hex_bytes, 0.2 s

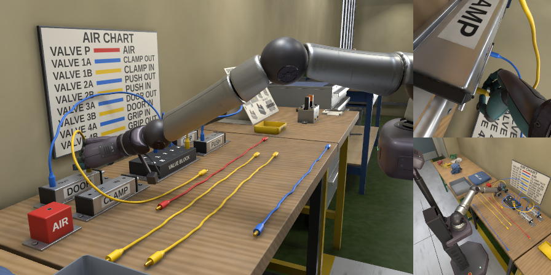R -329 305 948, -61 41 68, -75 -1 -66, 0, tips 17 37 104, 18 59 108, 6 45 62, -10 43 56, -22 42 51. Base. Camera 366, 0 24 97, 100 2 0

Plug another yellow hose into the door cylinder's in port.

82B7FB810800800800FFF800800800800800800800800800800800800800800800800800800
